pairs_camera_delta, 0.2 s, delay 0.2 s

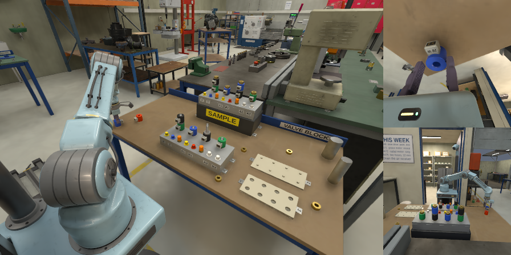R -438 -38 1026, 0 84 55, 59 44 -67, 46. Base. Camera 572, 0 -84 -55

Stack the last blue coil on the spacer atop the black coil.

position x=+0 y=+4 z=+4 rotation rx=+0.4 ry=+0.0 rz=+0.3 grip=-46 | base forward=+0 left=+0 turn_left=+0.0
